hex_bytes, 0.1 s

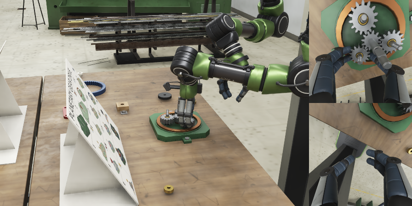R 271 511 1217, 1 100 -1, -71 1 71, 28, tips 0 -23 145, 12 22 147, -12 22 146. L 114 576 1164, 0 100 0, 31 0 95, 41, tips 0 29 145, 12 -29 147, -12 -28 146. Base. Camera 622, 0 41 91, 100 0 0

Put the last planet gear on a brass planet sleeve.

85791D8107F27F08C8C82800800800800800800800800800800800800800800800CC0800800800800800800800800800800800800
